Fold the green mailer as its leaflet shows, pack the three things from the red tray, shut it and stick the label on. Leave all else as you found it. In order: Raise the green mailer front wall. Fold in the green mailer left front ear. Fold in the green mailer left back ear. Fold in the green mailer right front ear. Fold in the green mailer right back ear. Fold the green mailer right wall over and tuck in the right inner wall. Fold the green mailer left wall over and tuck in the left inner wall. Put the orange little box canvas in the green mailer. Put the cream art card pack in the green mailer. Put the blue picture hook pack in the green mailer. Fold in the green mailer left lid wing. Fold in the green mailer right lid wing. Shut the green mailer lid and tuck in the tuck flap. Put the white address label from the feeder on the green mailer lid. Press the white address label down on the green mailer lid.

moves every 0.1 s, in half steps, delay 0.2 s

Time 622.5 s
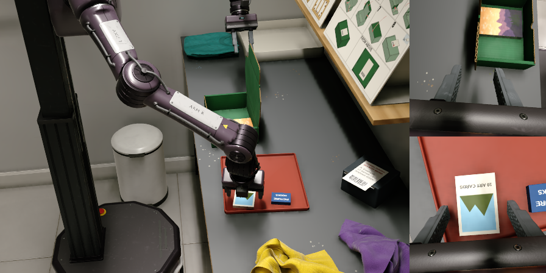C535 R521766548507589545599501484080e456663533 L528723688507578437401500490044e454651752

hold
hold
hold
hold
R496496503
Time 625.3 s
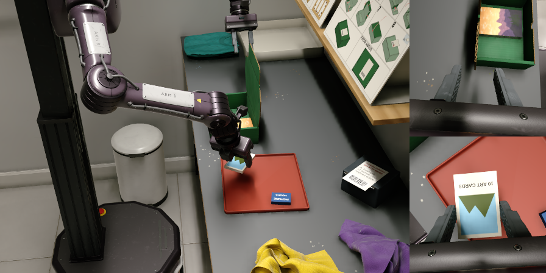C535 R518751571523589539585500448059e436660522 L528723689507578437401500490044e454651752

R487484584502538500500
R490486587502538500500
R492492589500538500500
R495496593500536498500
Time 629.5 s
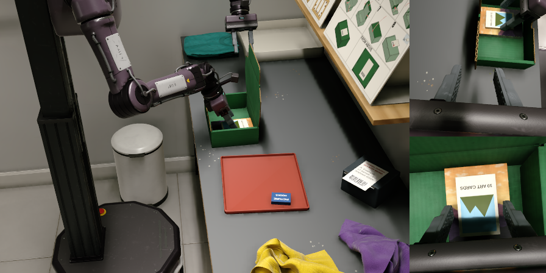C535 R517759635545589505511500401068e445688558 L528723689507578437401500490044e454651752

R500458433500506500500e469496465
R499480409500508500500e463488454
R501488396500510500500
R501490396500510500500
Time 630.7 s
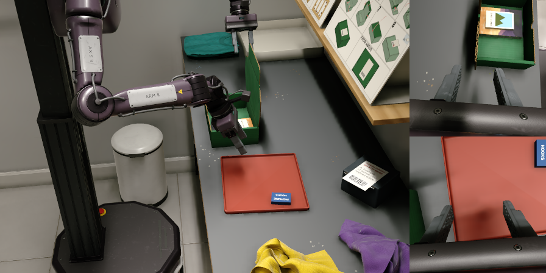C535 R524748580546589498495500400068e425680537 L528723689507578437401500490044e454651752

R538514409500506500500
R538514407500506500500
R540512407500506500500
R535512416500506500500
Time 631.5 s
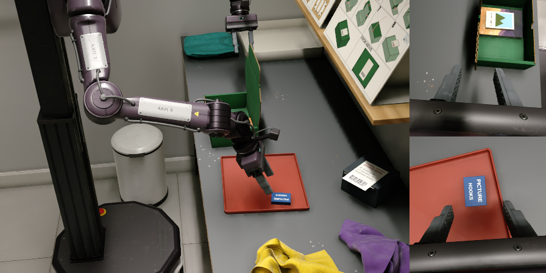C535 R539754544545589495487501401068e432676534 L529723688507578437401500490044e454651752

R496498503500500500500
hold
R506506499500500500484
R518520499
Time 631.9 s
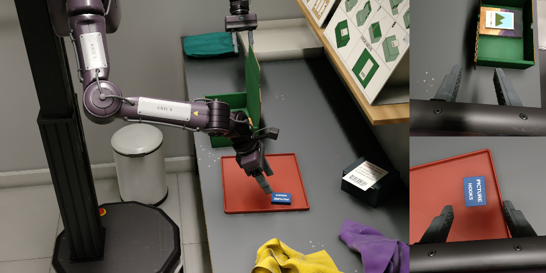C535 R538754545545589494487500401068e432676534 L528723689507578437401500490044e454651752

R527528501
R529530501
R522528500
R510528500
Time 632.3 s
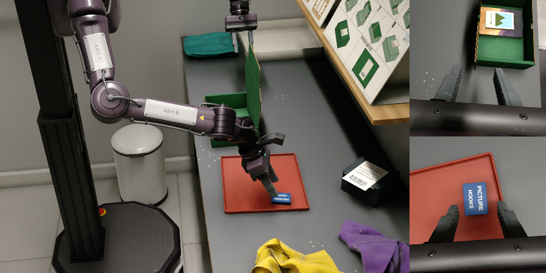C535 R543759545545589494487500401052e436677536 L528723688507578437401500490044e454651752

R502528500
R500530500
R500522500
R498510500
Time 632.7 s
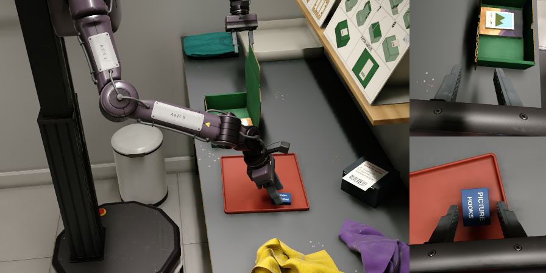C535 R546766545545589494487500401052e440679540 L528723688507578437401500490044e454651752

hold
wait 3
R498496500
hold
hold
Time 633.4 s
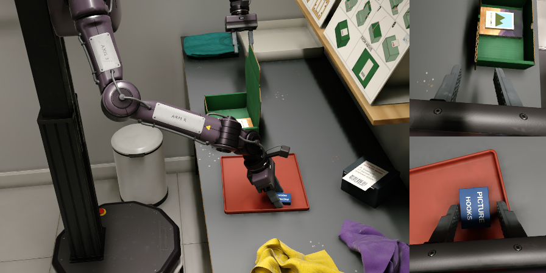C535 R546768544545589494487500401052e441680542 L528723688507578437401500490044e454651752

hold
R496498503500500500485
hold
hold
hold
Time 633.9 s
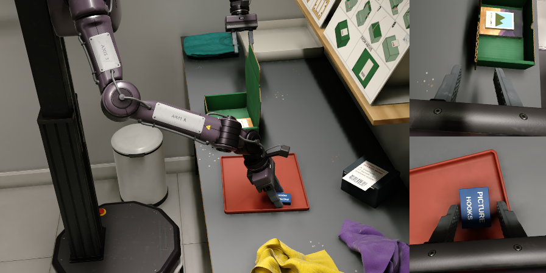C535 R546768545545589494487500401052e441680541 L528723688507578437401500490044e454651752

hold
R498498498500500500496
hold
hold
R498480502
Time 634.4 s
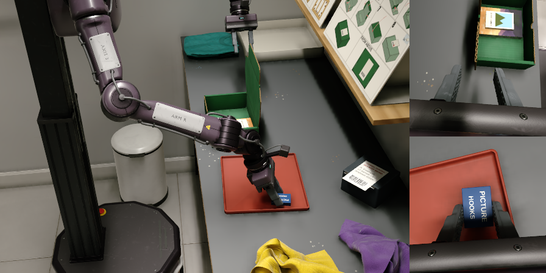C535 R546768545545589494487500401039e441680541 L528723688507578437401500490044e454651752

R495450505
R484436521e483486477
R466444549500496500500
R452460572500494500500
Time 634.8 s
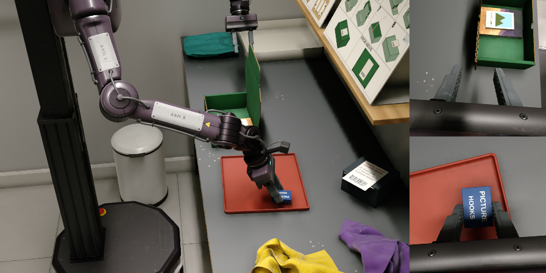C535 R546763545545589494487500401039e440679540 L529723688507578437401500490044e454651752

R446474583500492500500
R443480588500492500500
R441482588500492500500
R441480588502492500500
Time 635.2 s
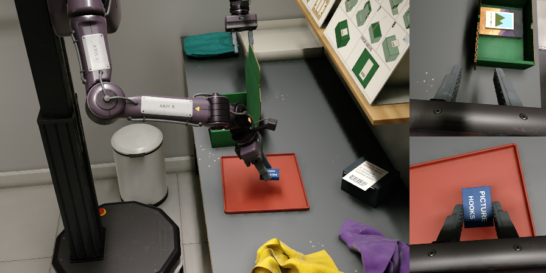C535 R537754559545589496491500400039e432678536 L528723688507578437401500490044e454651752

R443480588502492500500
R446482590500492500500
R448484591500494500500e496512513
R458488591500494500500
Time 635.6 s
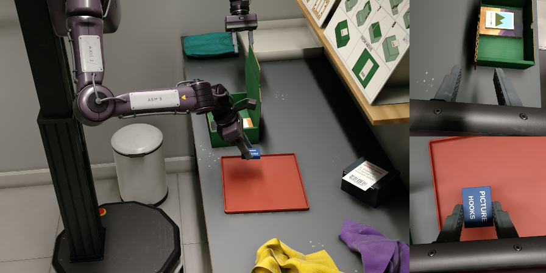C535 R525749579546589499497500400039e425679537 L528723689507578437401500490044e454651752

R471492593500492500500
R483498595500492500500
R491502595500494500500
R497504594502494500500
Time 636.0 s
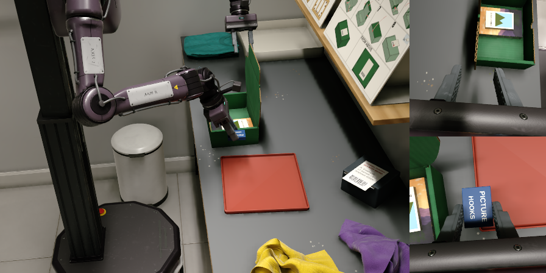C535 R516747599546589501502500400039e425683540 L528723689507578437401500490044e454651752

R501504593502492500500
R501506591500492500500
R501506591500494500500
R499502571500496500500e543506543
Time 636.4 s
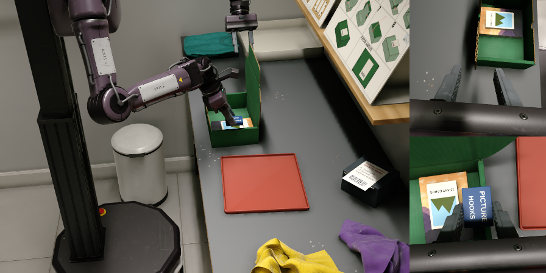C535 R516748621545589504507500400039e434687550 L528723689507578437401500490044e454651752

R498500533e524500520
R499500504502498500500e503502506
hold
R497498494
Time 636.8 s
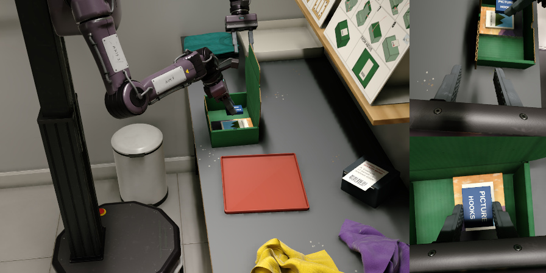C535 R517749636545589504510500401039e442689558 L528723689507578437401500490044e454651752

R498520498
R498560500
R500570500
R500546498
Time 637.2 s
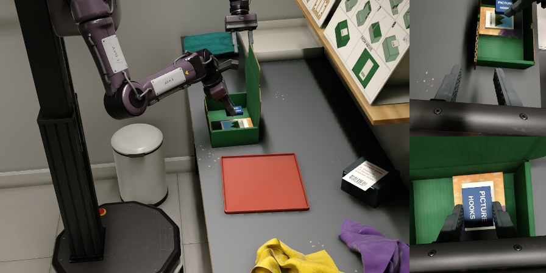C535 R516751635545589505511501401039e442689558 L528722689507578437401500490044e454651752

R498518498
R495506497
R497500496
hold
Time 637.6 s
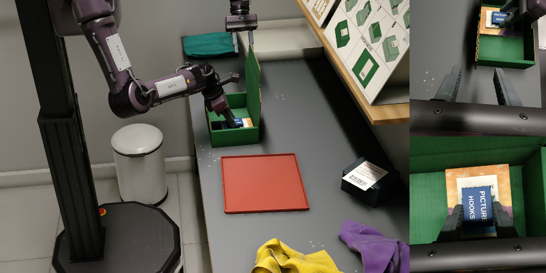C535 R517761636545589506511501401039e444689559 L528723689507578437401500490044e454651752

hold
hold
R498500498500500500510
R498500498500500500509
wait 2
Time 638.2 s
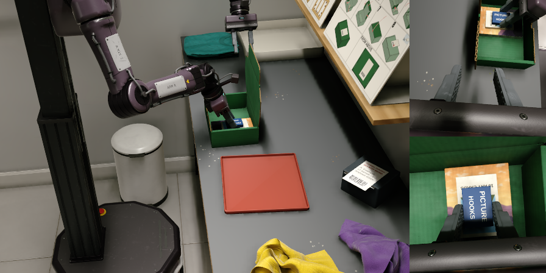C535 R517761636545589505511500401039e444689559 L528723689507578437401500490044e454651752

hold
hold
R498492498
R498460500
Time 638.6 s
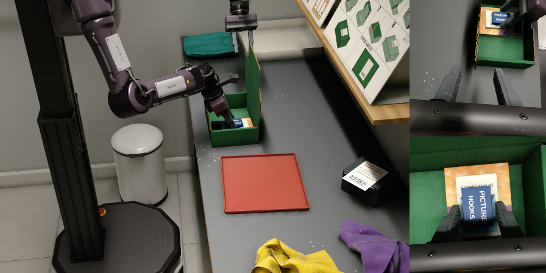C535 R517762636545589505511500401048e444689559 L528723689507578437401500490044e454651752

R499428496500498500500
R501424482502488498500
R502438465502476498500
R504454455504468497500e469492465
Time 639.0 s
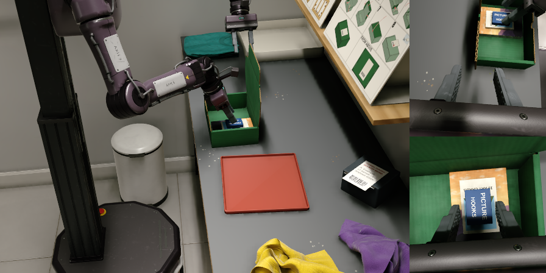C535 R517753636545589506512501401048e442689558 L528723689507578437401500490044e454651752

R505468450506464497500
R505472448506462497500
R503472449504462497500
R501474449504464497500
